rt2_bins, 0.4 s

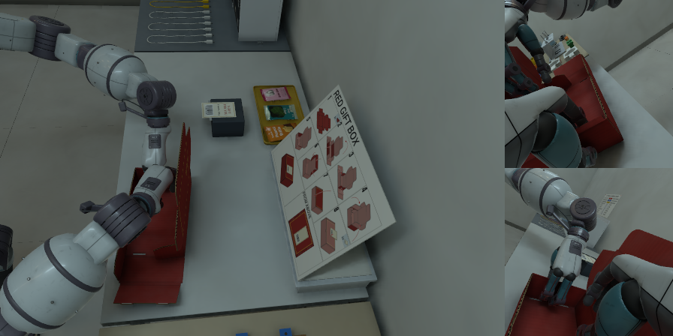R 702 -45 129, 12 31 -94, 43 84 33, 31, tips 22 32 153, 30 84 154, 6 83 154. L 670 89 33, 0 0 -100, 1 100 0, 4, tips 21 -48 150, 30 -71 153, 6 -73 152. Base. Camera 799 -627 953, 14 62 -77, 99 -13 8

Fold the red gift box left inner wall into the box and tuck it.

0 140 176 116 141 116 162 188 128 128 128 128 128 128 128 128 128 128 128 128 128 128 128 255 128 128 128 128 128 128 128 128 128 128 128 128
